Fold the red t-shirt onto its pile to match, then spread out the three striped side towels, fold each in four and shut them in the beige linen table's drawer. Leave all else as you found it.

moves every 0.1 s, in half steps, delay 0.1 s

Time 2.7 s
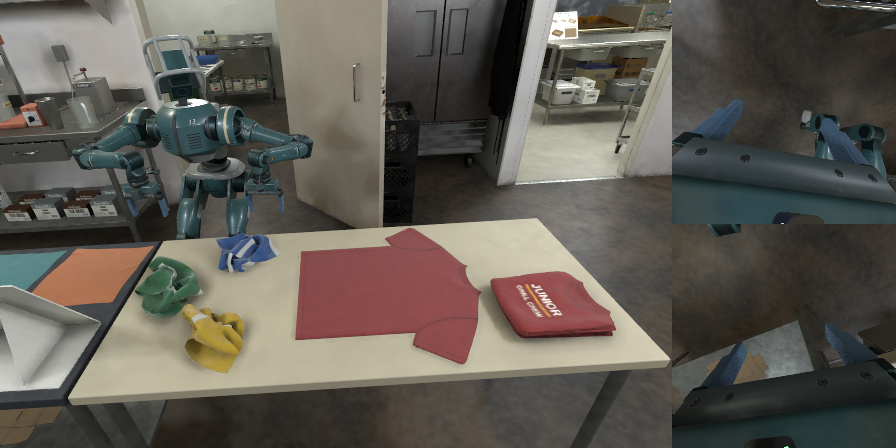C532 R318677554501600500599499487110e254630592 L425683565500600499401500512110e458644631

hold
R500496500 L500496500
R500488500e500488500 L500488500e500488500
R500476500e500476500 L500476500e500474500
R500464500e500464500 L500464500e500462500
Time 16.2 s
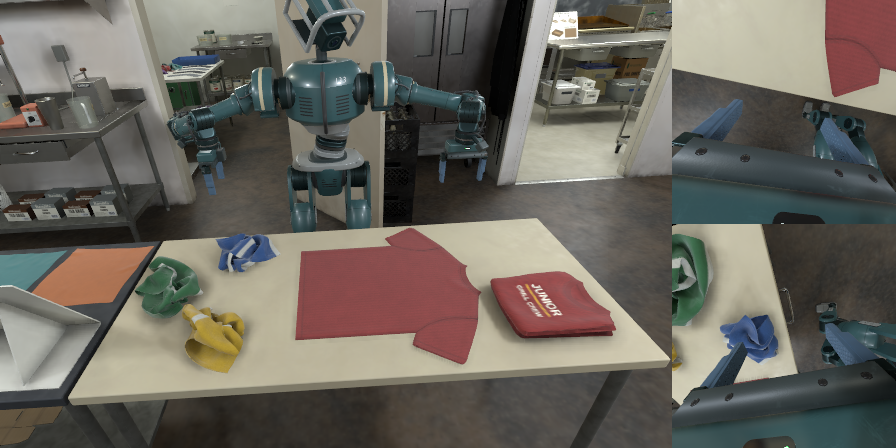C532 R401635524500600500497500600110e360603582 L598638523500600499400500498110e621599593

B508526503
B507525503
B507523503
B506521503
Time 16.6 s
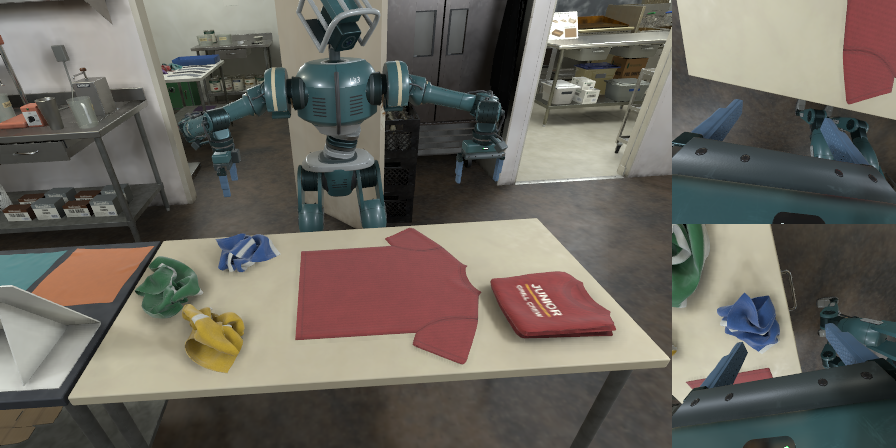C532 R414635519500600500496500600110e371603578 L611638521500600499400500497110e632599591

B506519503
B505518502
B505516502
B504514502
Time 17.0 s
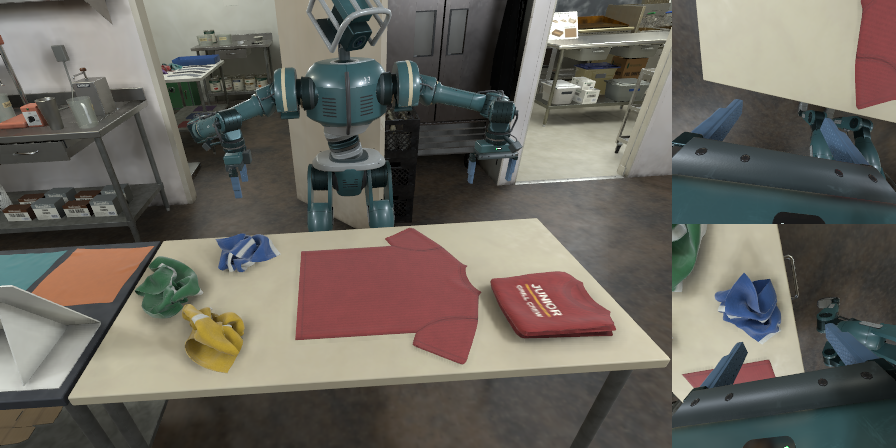C532 R421635517500600500496500600110e379603575 L618638520500600499400500496110e640599590

B504512502
B503511501
B503509501
B502506501
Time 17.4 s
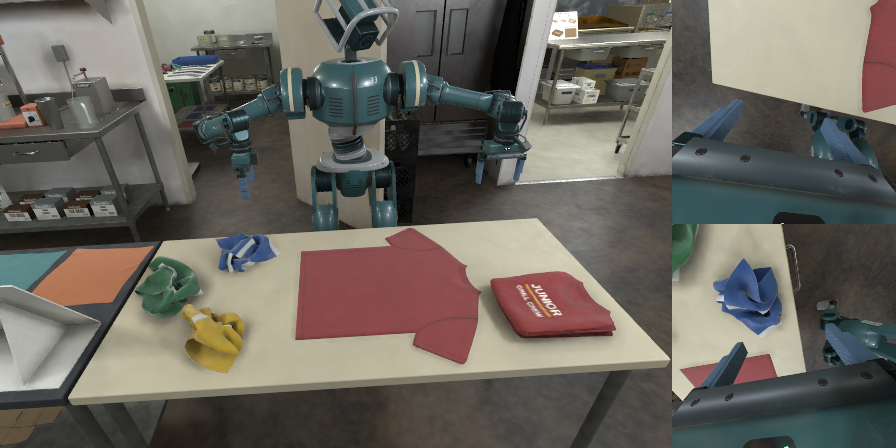C532 R426635516500600500495500600110e384603573 L624638519500600499400500496110e645599590

B501504501
hold
hold
hold
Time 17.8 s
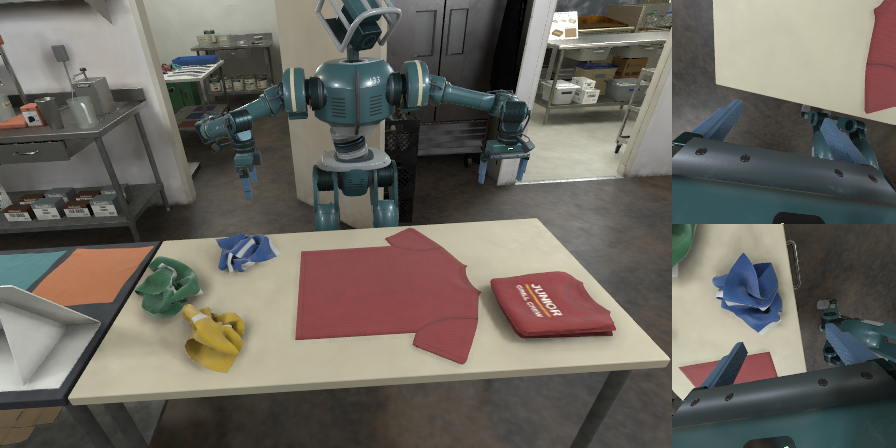C532 R428635515500600500495500600110e385603573 L625638519500600499400500495110e646599590

E499500
E483502
E455504
E423507
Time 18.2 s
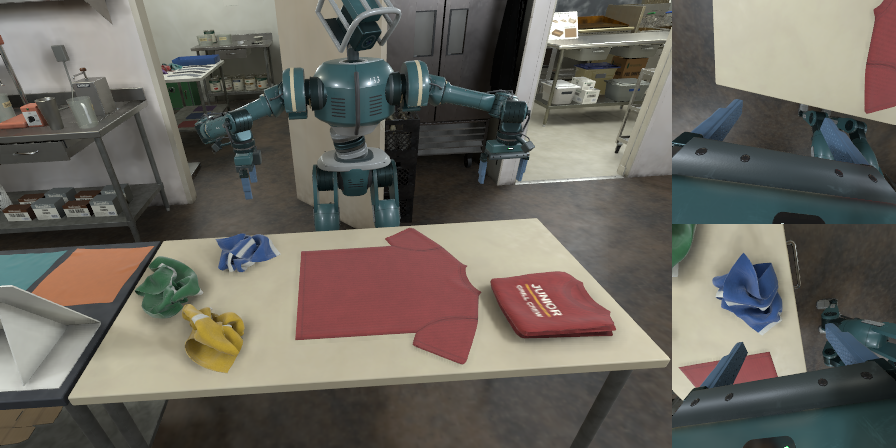C532 R428635515500600500495500600110e385603573 L625638519500600499400500495110e646599590

E403509
E403509
E424507
hold
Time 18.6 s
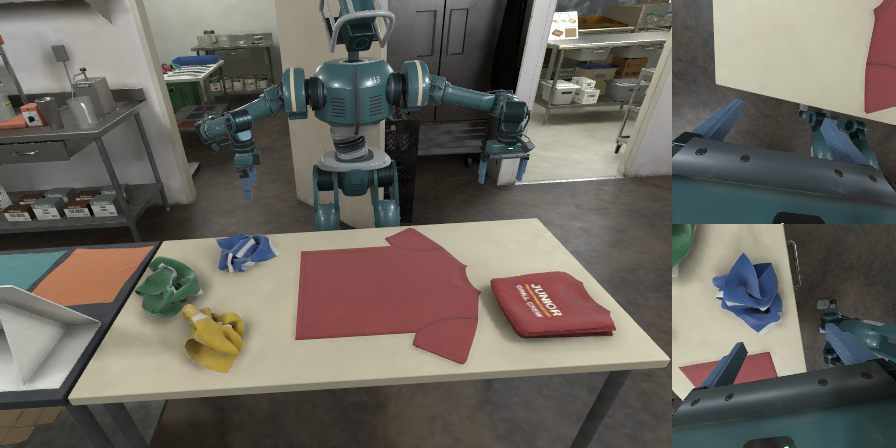C532 R427635515500600500495500600110e385603573 L625638519500600499400500495110e646599590

hold
hold
hold
hold
hold
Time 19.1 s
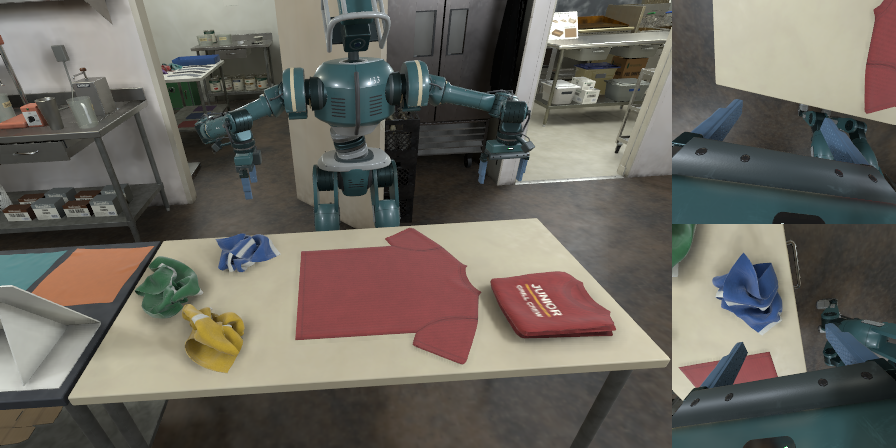C532 R427635515500600500495500600110e385603573 L625638519500600499400500495110e646599590

hold
R509500495 L490500499500508500500
R520500489500500500494e509508479 L478500499500516500494
R531502482e515508466 L464502497500526500500
R535502479500500500489e518508460 L456504498500534500489e493514481
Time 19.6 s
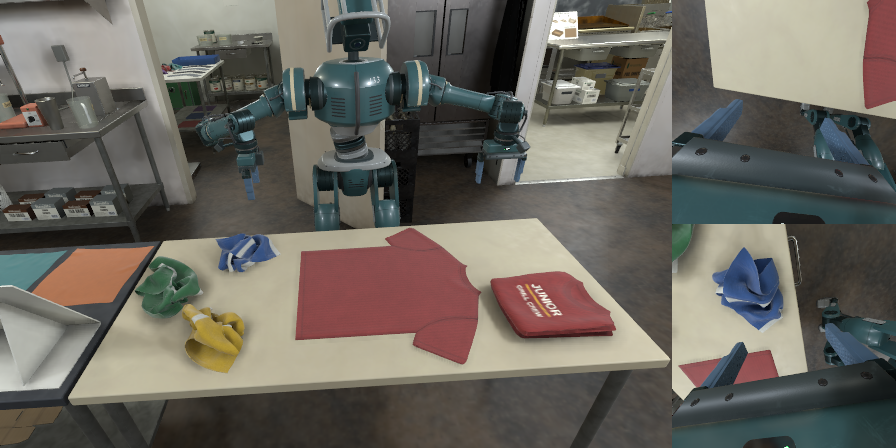C532 R431635513500600500495500600104e387604569 L620638519500600499400500507104e645601588

R539504477e520508458 L450504497500536500500e493514477
R540504475500502500495e519502460 L448504497500536500495e493512475
R538506475e519500462 L448508497500536500500e492508473
R537508477498500500495e517498466 L448510497502536500495e492506473
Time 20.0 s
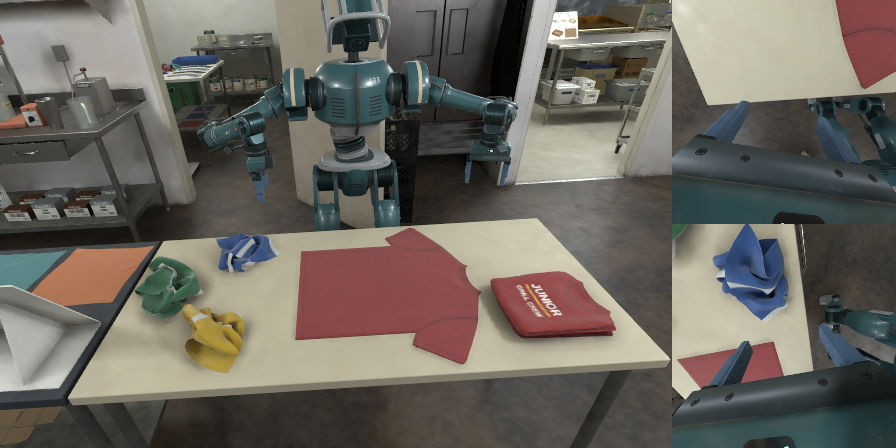C532 R440636508500600501496499600094e391605560 L609639518501600499406501533094e644604582

R537510479e516496468 L446512497502536500500e488512470
R535510479500500500494e516494468 L446512497500536502494e486510470
R533512476e518494470 L446514495500536502500e488508470
R533514476500500498494e516494472 L446516495500536500494e486508468
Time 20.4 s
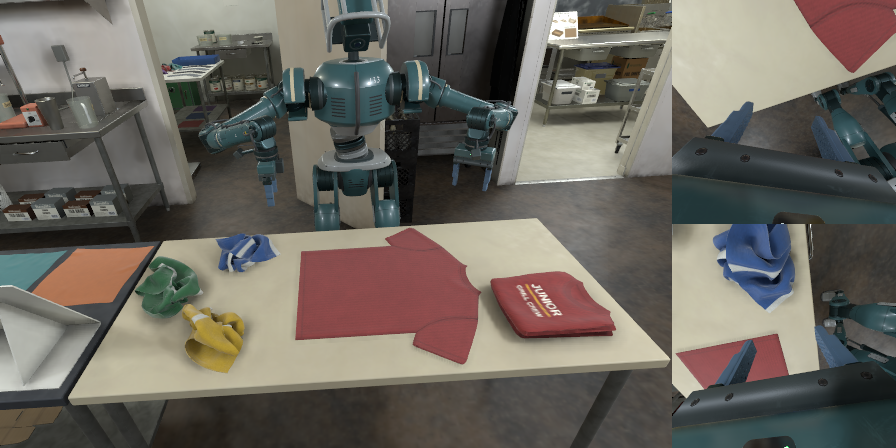C532 R447639503500600500496500600083e395604553 L598642517500600500418500557082e641606576

R531514478e516492474 L444518494500536500500e482514465
R529516478500502500493e516492474 L444520496500536500493e478520467
R529518478e520500474 L442522496500536502500e481512465
R529520478498500500494 L442524494500536502494e481508465
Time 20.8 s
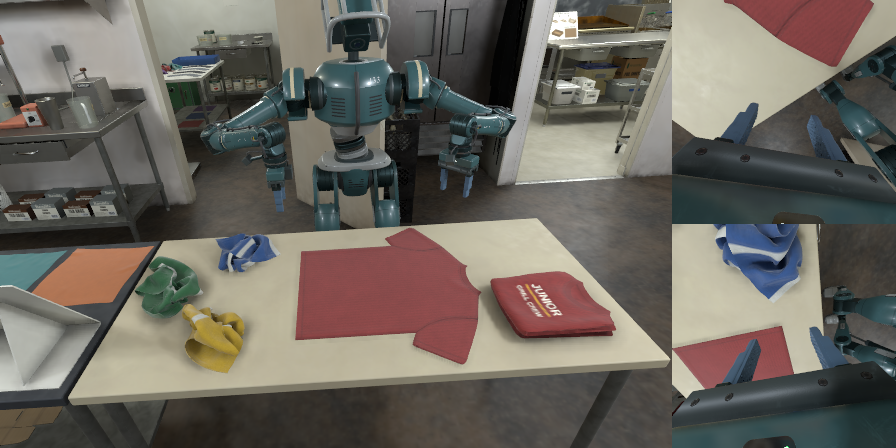C532 R455643498500600500496500600065e399603547 L584647516500600500439500579065e637609568

R529522480 L442524494500536500500
R527524479500500500493 L442526496500536500493
R525530479 L442530496500536500500
R525538479500500500493 L440538494500536502493
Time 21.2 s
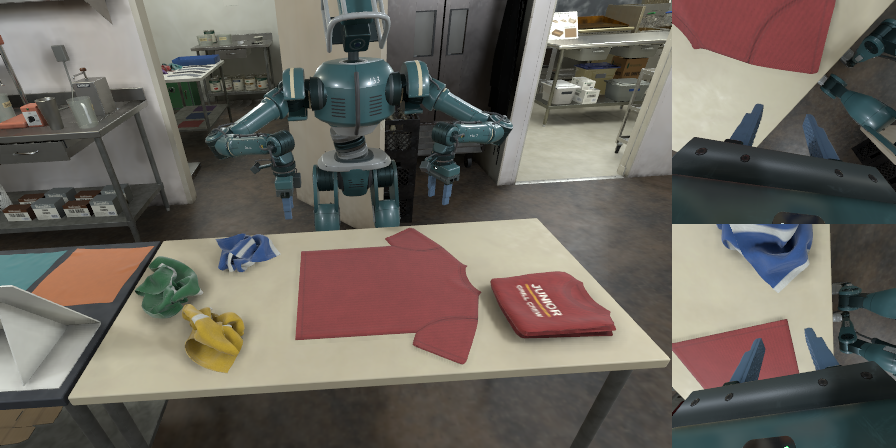C532 R461649493500600500496500600052e404606542 L572653515500600500462500593052e631613561

R523560479 L440554494500536502500
R519580478498500500494 L442568494500534500494
R517594482 L446576495500532500500
R514594486500500500496 L450576495500528500496
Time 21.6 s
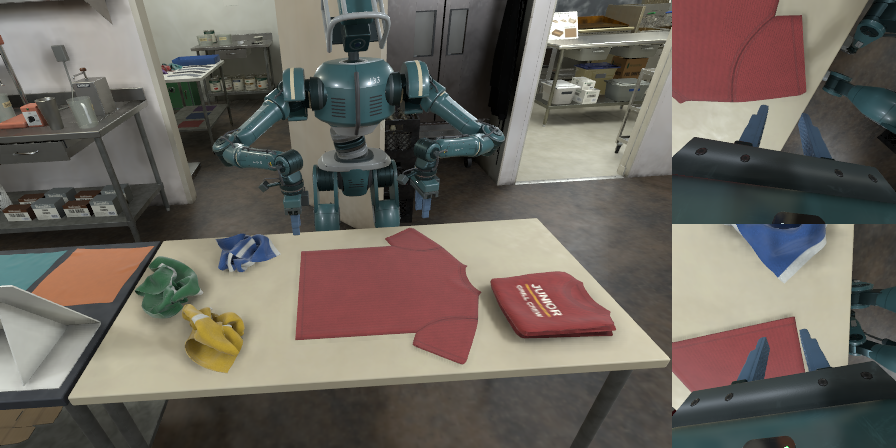C532 R464664489500600500496500600044e409613541 L561666514500600501484499599044e622620556

R512578489 L460564497498522500500
R507556491 L472546498498516502500
R505530495 L486524500
L496508499500502500500
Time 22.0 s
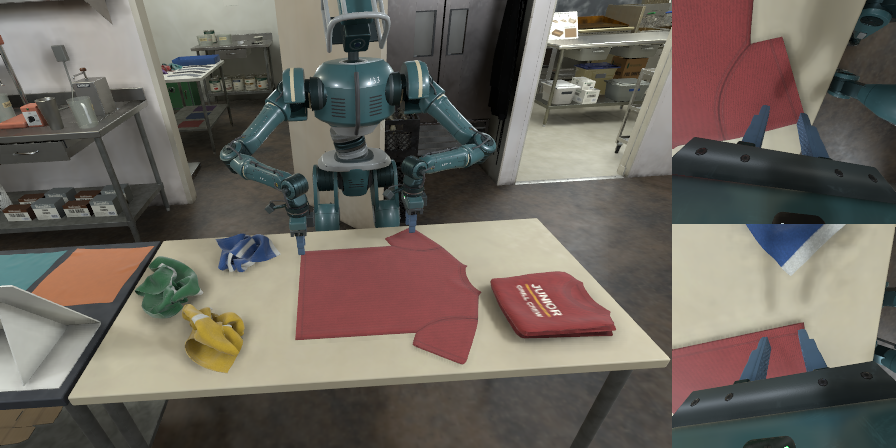C532 R466677488500600501496499600040e413618541 L555677513500600500496500600040e617625554

hold
hold
R504508501 L502506498
R510516501498500498500 L503516496
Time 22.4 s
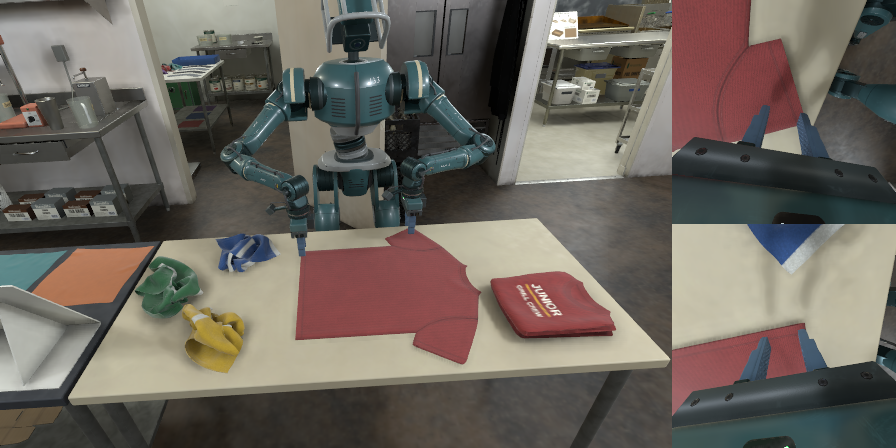C532 R466677488500600500496500600040e413618541 L555677513500600500496500600040e617625554

R514522502 L504520497
R514520502 L502518498500500502500
L504512499
R502504500
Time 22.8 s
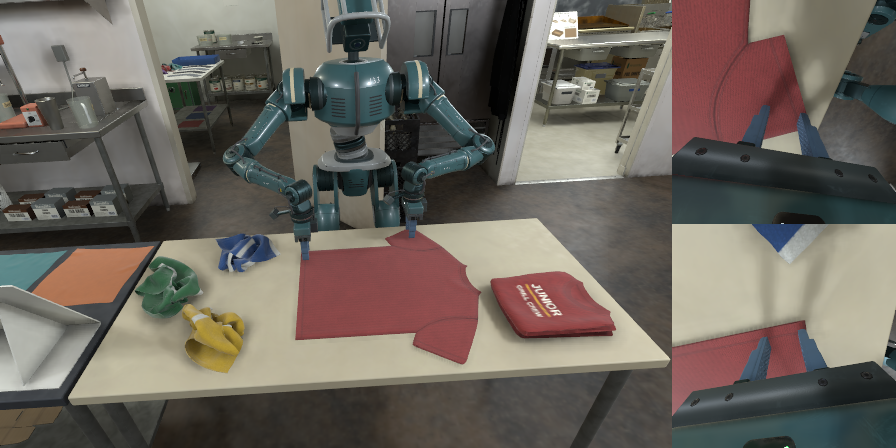C532 R469681488500600500496500600040e415620541 L556681512500600500496500600040e617626555

R500500500
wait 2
R500502500 L500502500
R500506500 L498506500
R500508500 L498508500
